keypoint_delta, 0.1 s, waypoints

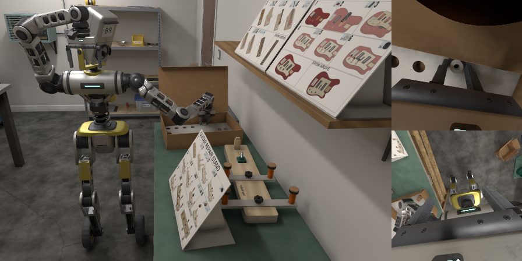R -474 271 1227, 0 100 0, -99 0 -13, 110. L 84 746 1727, -8 95 30, 97 1 23, 38. Base. Camera 783, 2 42 91, 100 -4 0

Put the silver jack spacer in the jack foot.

R500500500 L499498501465501489539502507 B500500500
